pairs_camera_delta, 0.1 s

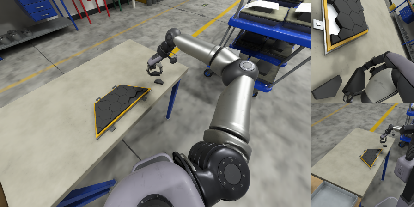R -2 -176 597, 9 52 85, -100 5 8, 34, tips 12 8 104, 13 70 105, 5 38 53, -9 36 47. Base. Head -21 58. Camera 474, 0 -53 -85

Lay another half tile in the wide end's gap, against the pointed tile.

position x=-49 y=+64 z=-34 rotation rx=-0.1 ry=-14.5 rz=-26.9 grip=-15 thumb thumb_x=+1 thumb_y=+14 thumb_z=-1 index index_x=+1 index_y=-13 index_z=-1 middle middle_x=+0 middle_y=+0 middle_z=+0 ring ring_x=+0 ring_y=+0 ring_z=+0 | base forward=+0 left=+0 turn_left=+0.0 | head pan=+0.1 tilt=-0.1
